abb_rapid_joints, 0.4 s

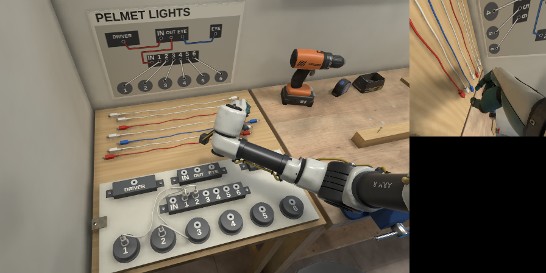R joints 3 32 86 -22 -87 35, 344 -583 59, -47 -45 -76, 65 -76 4, 10, tips 15 29 124, 15 65 126, 6 43 74, -10 40 66, -22 39 59. Torso joints 455. Base. Camera 245 47 677, 24 -62 -74, -92 -40 4
MoveAbsJ [3.4,32.2,86.1,-22.3,-87.2,35.4], vmax, fine, tool0;
g_MoveTo 9.8;
Set_thumb [15.2,29.2,124.1];
Set_index [15.4,64.6,125.5];
Set_middle [6.4,43.4,74.1];
Set_ring [-9.6,40.4,65.9];
Set_little [-21.6,39.4,59.3];
Set_torso [455.4];
Set_base [0.0,0.0,0.0];

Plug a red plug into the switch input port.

MoveAbsJ [1.4,30.6,81.6,-24.0,-81.1,38.2], vmax, fine, tool0;
g_MoveTo 9.9;
Set_thumb [15.5,29.2,124.1];
Set_index [14.9,64.5,125.5];
Set_middle [6.3,43.5,74.1];
Set_ring [-9.7,40.5,65.9];
Set_little [-21.5,39.4,59.3];
Set_base [-0.1,0.0,0.0];
